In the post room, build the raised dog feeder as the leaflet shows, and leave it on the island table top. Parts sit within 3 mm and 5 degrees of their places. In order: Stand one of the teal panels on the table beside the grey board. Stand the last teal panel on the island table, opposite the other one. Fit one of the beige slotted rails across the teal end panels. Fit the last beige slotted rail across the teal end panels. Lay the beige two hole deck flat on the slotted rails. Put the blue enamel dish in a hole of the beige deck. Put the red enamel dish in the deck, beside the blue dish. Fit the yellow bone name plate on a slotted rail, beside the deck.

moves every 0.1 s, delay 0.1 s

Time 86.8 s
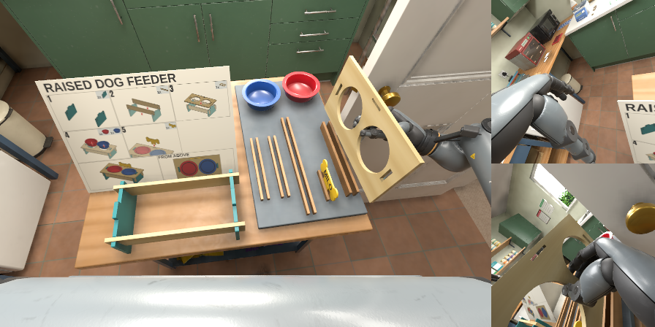C560 R572615343402506482482501598016t517529623i525562624m506562624r487537559e613595242 L375574338501600500571500429096t517513622i529394623m506393625r482393621e389504230 E500560

R479453500504487487500
R472456499504487487500
R466460497505487487500
R461462497506488488500
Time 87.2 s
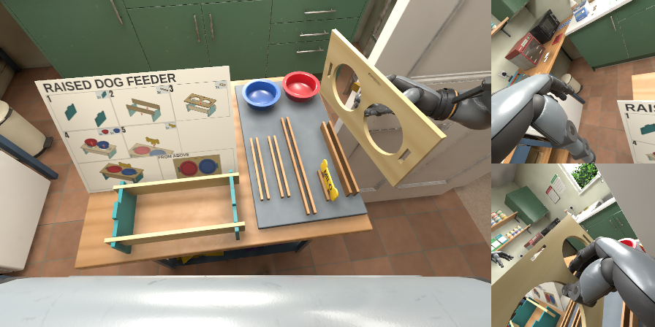C560 R564596343410525465464501593016t518529623i525562624m506562624r487537559e620584248 L375574338501600500571500429096t517513622i529394623m506393625r482393621e389504230 E500560

R457465497506488488500e505479524
R454468496507488489500e502480528
R452472495507488489500
R451474494507488489500
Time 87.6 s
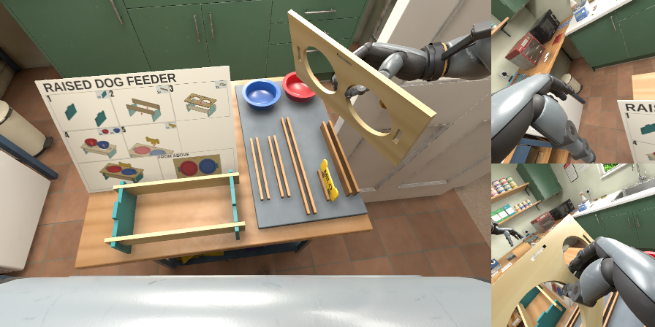C560 R546581341424544452447500585016t518529623i525562624m506562624r487537559e622575259 L375573338501600500571500429096t517513622i529394623m506393625r482393621e389504230 E500560

R451477492508489490500
R450480489509488490500
R450483486510488491500
R451487485510488491500
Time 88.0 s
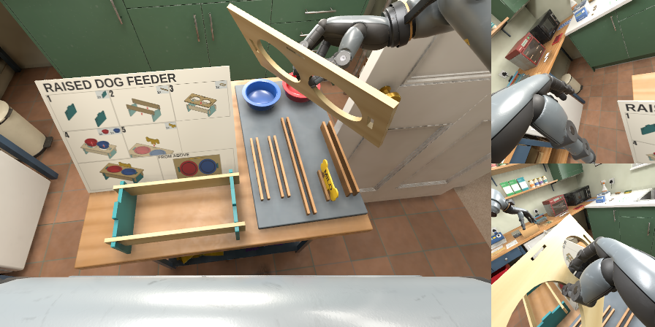C560 R525572337442561446432501574016t518529623i525562624m506561624r487537559e618570274 L375573338501600500571500429096t517513622i529394623m506393625r482393621e389504230 E500560

R451491483510488491500
R452495480511488492500
R453499477511488493500
R454503475511488493500
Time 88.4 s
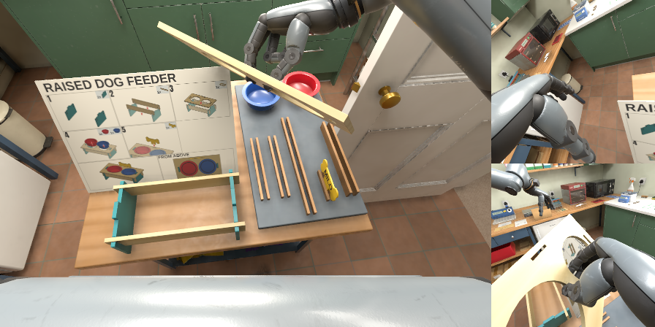C560 R505568330462576448420501560016t518529623i525562624m506561624r487537559e609567289 L375573338501600500571500429096t517513622i529394623m506393625r482393621e389504230 E500560

R455507473512488493500
R457510471512488494500
R459515471513487495500
R462519473513487496500
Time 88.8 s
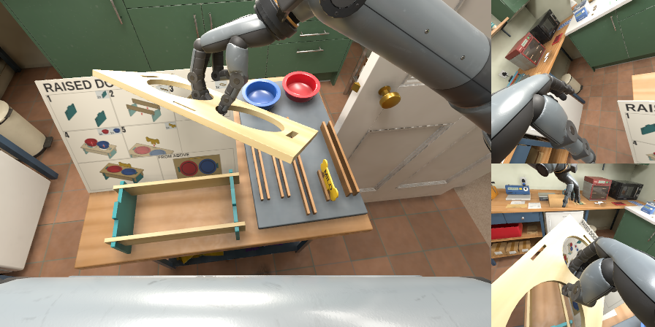C560 R485572319480588457410501544016t518529623i525562624m506561624r487537559e597564301 L375573338501600500571500429096t517513622i529394623m506393625r482393621e389504230 E500560

R467524476513488496500
R471528478513488496500
R475533480513488497500e478503509
R478536483513488498500
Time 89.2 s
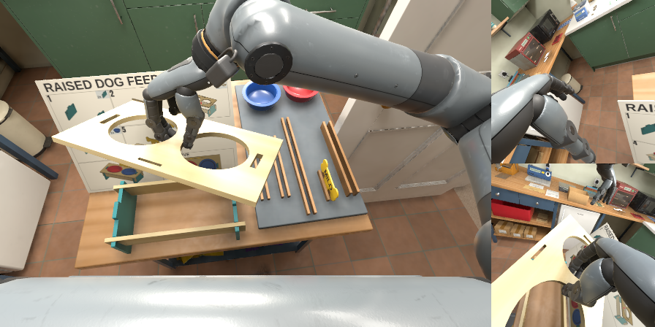C560 R471583308493596472403501526016t518529623i525562624m506561624r487537559e584565308 L375574338501600500571500429096t517513622i529394623m506393625r482393621e389504230 E500560

R482541486513487499500
R486544488514487499500
R489548490514488500500
R492550491513488501500
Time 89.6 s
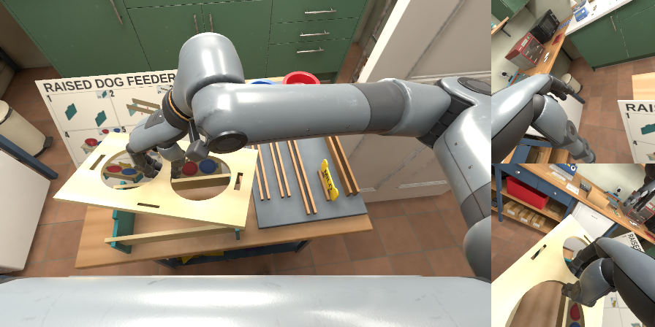C560 R463600302500600492400501507016t518529623i525562624m506561624r487537559e576569310 L375574338501600500571500429096t517513622i529394623m506393625r482393621e389504230 E500560

R495547493512489501500
R498541496510491501500
R500531498507494501500
R501520499504496501500
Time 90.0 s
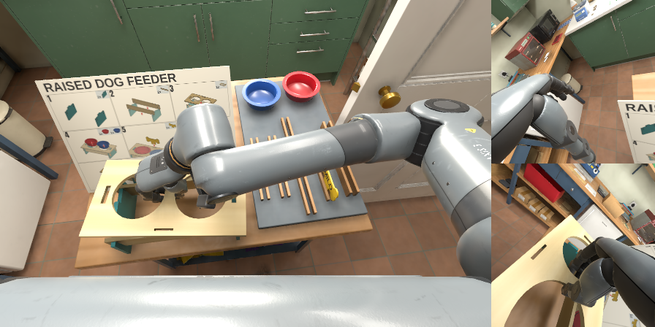C560 R460620300499599510400500491016t518529623i525562624m506561624r487537559e574577307 L375573338501600500571500429096t517513622i529394623m506393625r482393621e389504230 E500560

R501509500502498500500
hold
hold
R499502501500499500500
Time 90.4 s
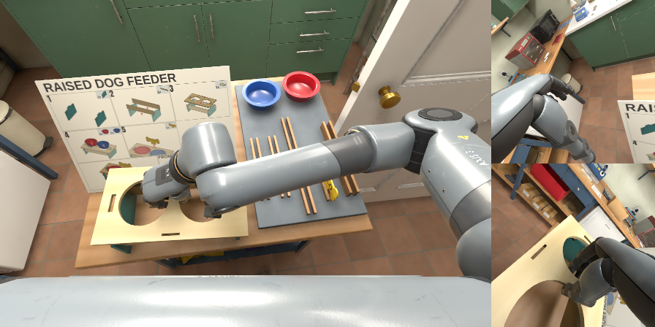C560 R460626300499599514401500487016t518529623i525562624m506561624r487537559e574579306 L375573338501600500571500429096t517513622i529394623m506393625r482393621e389504230 E500560

R498505501500497500500
R498506501500496499500
R498505501500496499500
hold
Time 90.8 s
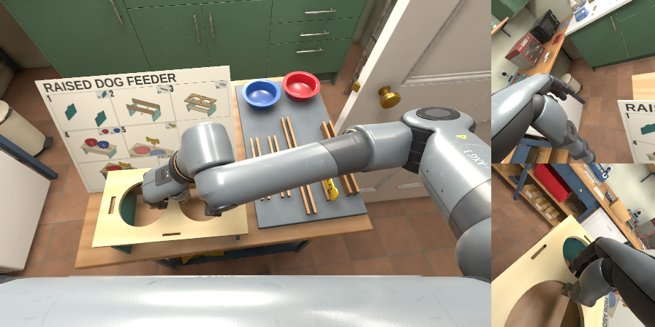C560 R460628300499599514401501483016t518529623i525562624m506561624r487537559e573579306 L375573338501600500571500429096t517513622i529394623m506393625r482393621e389504230 E500560

R499500500
hold
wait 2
R501500500
R501501499499499500500
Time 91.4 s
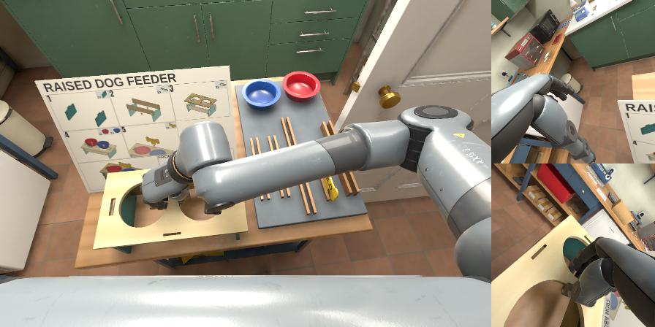C560 R459629301499599514402501481016t518529623i525562624m506561624r487537559e573578306 L375573338501600500571500429096t517513622i529394623m506393625r482393621e389504230 E500560

R501501499
R501501500
R500502500
R500502500
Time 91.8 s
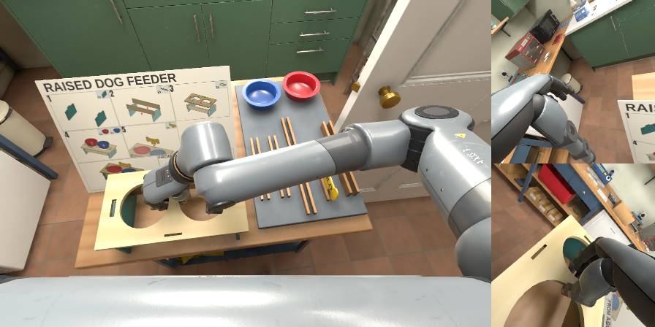C560 R459629300499599513402501480016t518529623i525562624m506561624r487537559e573578306 L375573338501600500571500429096t517513622i529394623m506393625r482393621e389504230 E500560

R500502500
R500502500
R500503499
R500503499
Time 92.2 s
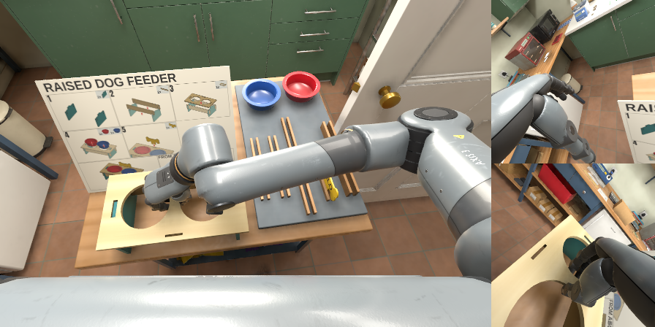C560 R459631301499599513402501480016t518529623i525562624m506561624r487537559e573579306 L375573338501600500571500429096t517513622i529394623m506393625r482393621e389504230 E500560

R500503500
R500502500
R500502500
R500502499
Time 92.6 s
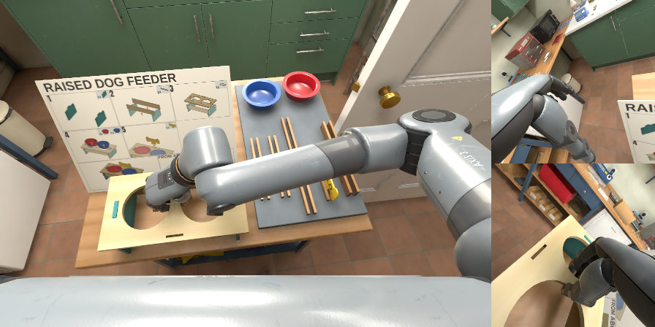C560 R459632301499599513402501480016t518529623i525562624m506561624r487537559e573580306 L375573338501600500571500429096t517513622i529394623m506393625r482393621e389504230 E500560

hold
R501500500
hold
hold
R500500500
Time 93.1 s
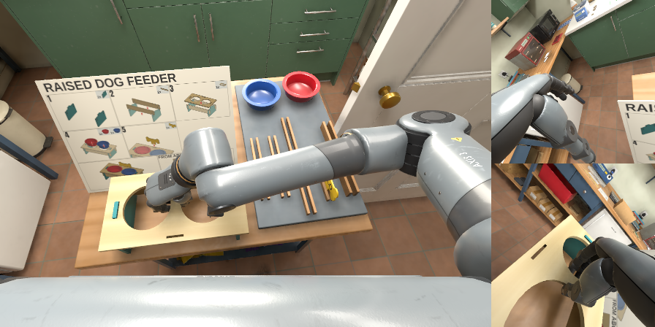C560 R460633300499599513402501480016t518529623i525562624m506561624r487537559e573580306 L375573338501600500571500429096t517513622i529394623m506393625r482393621e389504230 E500560

hold
R500501500t505536484i498482493m500482491
Rt501513496i499494498m500494497
Rt500499500i500501500m500501500
Rt500499500i500501500m500501500
Rt500499500i500502500m500501500
Rt500499500i500502500m500502500
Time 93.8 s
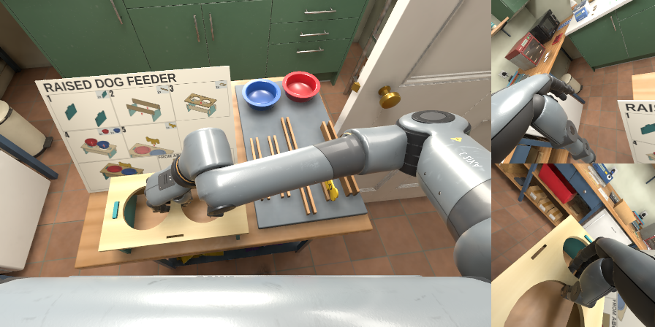C560 R459633301499599513402501480021t518526624i525564625m506563625r487537559e573580306 L375573338501600500571500429096t517513622i529394623m506393625r482393621e389504230 E500560

Rt500495500i501505500m500506500r500500501
Rt499490500i501510500m500512500r500501504
Rt499492500m500510500
Rt499496500r500502504
Rr500502504
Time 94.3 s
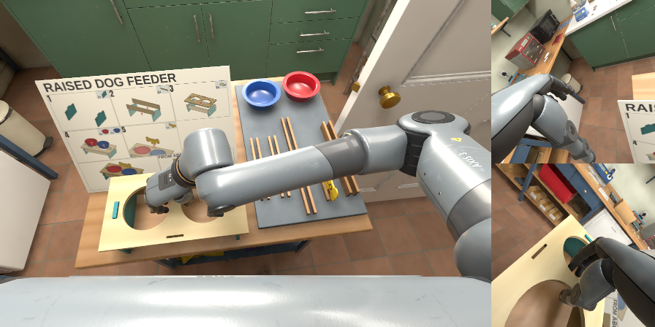C560 R460633300499599513402501480038t518519624i526573625m506573625r487538562e573580306 L375573338501600500571500429096t517513622i529394623m506393625r482393621e389504230 E500560

Rt499501500
hold
Rr500501501
hold
hold
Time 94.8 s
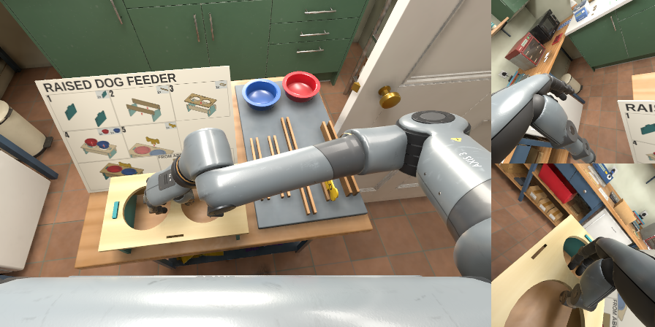C560 R460633300499599513402501480040t517519624i526575625m506575625r487540566e573580306 L375573338501600500571500429096t517513622i529394623m506393625r482393621e389504230 E500560

R500492500t500498500i500502500m500502500
R500482500
R501471501500501500500
R503462504500502500500
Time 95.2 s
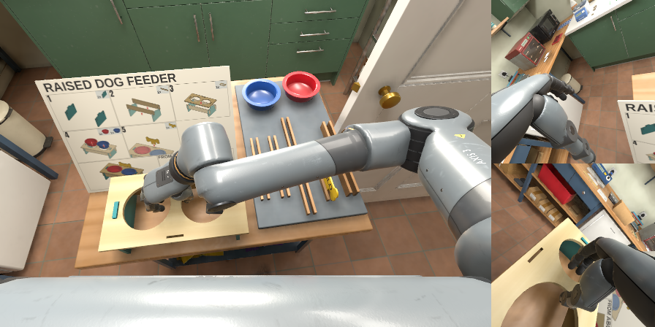C560 R459628300498599513402501480043t517517624i526577625m506577625r487541566e573579306 L375573338501600500571500429096t517513622i529394623m506393625r482393621e389504230 E500560

R506456511499505500500e507475508
R510454519499507500500
R514456525499509500500
R517460529499510500500
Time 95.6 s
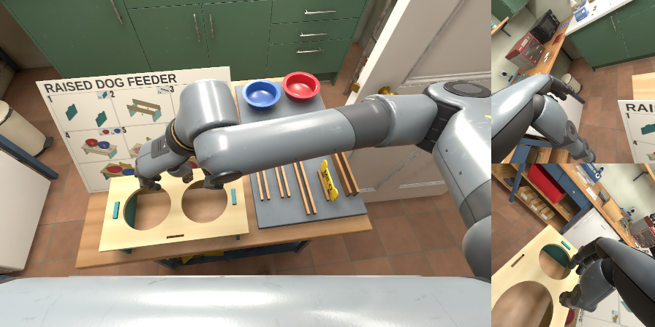C560 R463610306499599512401500489043t517517624i526577625m506577625r487541566e576569309 L375574338501600500571500429096t517513622i529394623m506393625r482393621e389504230 E500560

R518463533499510499500
R519465534499510499500
R519466535499511500500
R520468537499511500500
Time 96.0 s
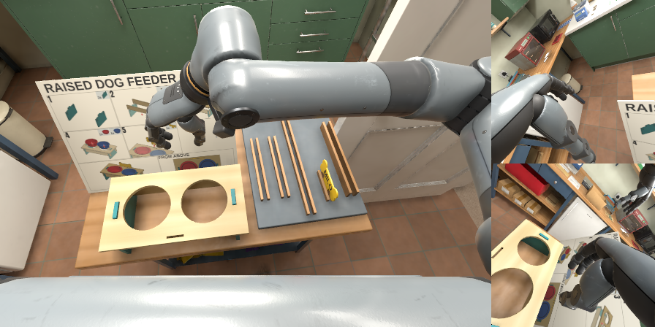C560 R471593321501599511400501504043t517517624i526577625m506577625r487541566e583560310 L375574338501600500571500429096t517513622i529394623m506393625r482393621e389504230 E500560

R521471539499511500500
R522474541499512500500
R522479544498513500500
R521486546498514500500
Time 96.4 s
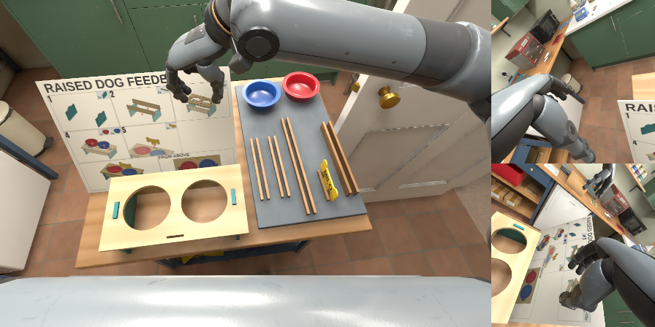C560 R480581338502600508402500522043t517517624i526577625m506577625r487541566e588553308 L375574338501600500571500429096t517513622i529394623m506393625r482393621e389504230 E500560

R521493547499514501500
R520499548499514501500e501496500
R519508549499513500500e500498500
R518514548500513500500
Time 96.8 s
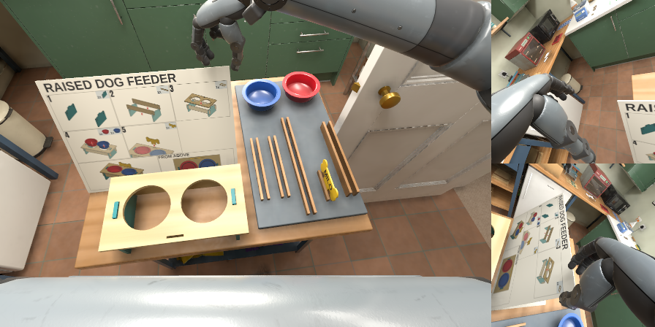C560 R489578358503600505409500542043t517517624i526577625m506577625r487541566e589551308 L375573338501600500571500429096t517513622i529394623m506393625r482393621e389504230 E500560

R516521546500513501500
R515527544499513501500
R513531541499512501500
R511534539500511501500
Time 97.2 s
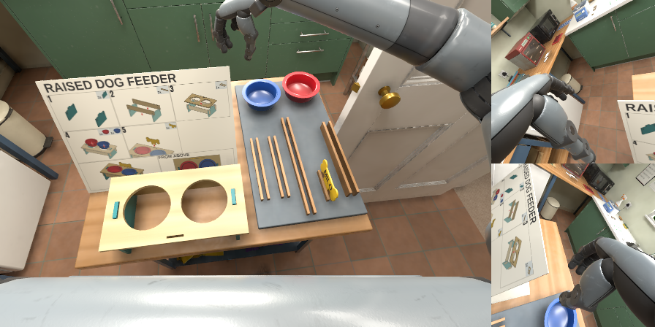C560 R496588378503600502419501558043t517517624i526577625m506577625r487541566e586553309 L375574338501600500571500429096t517513622i529394623m506393625r482393621e389504230 E500560

R511536538500510501500
R511537537500510501500
R510538536500510501500
R509541534500510500500
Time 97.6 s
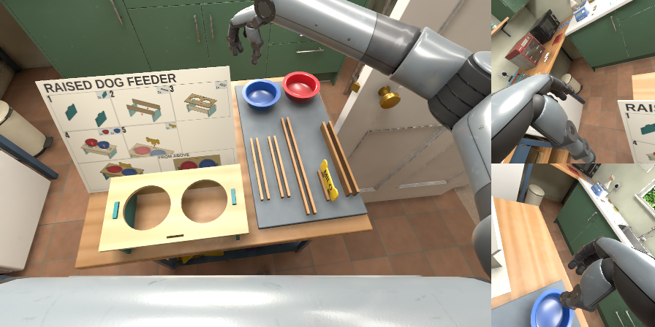C560 R501603395501600501429500570043t517517624i526577625m506577625r487541566e580559311 L375574338501600500571500429096t517513622i529394623m506393625r482393621e389504230 E500560

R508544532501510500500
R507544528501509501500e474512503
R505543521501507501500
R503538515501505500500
